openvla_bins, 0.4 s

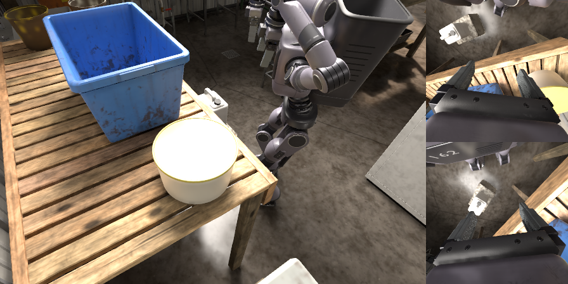R 185 -499 1157, -2 68 73, -23 71 -67, 94. L 192 -332 957, -15 59 80, 1 81 -59, 93. Camera 774, 2 -68 -73

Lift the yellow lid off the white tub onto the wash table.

128 128 128 128 128 128 255 129 163 112 156 82 112 181
